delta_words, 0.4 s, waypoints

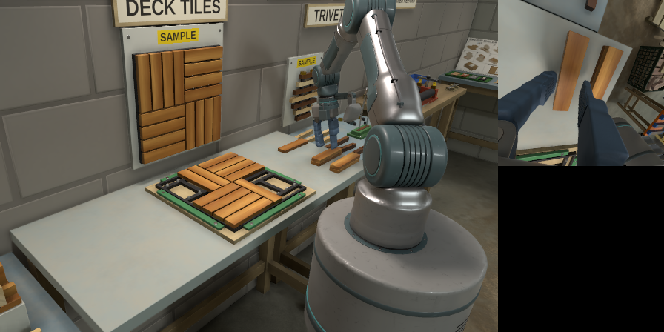R 328 521 1296, 20 96 -17, 72 -27 -64, 41. Base. Camera 582, 2 43 90, 100 -5 0

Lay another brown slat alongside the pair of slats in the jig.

R right 3 down 25 near 1 tipleft 1 B500500500
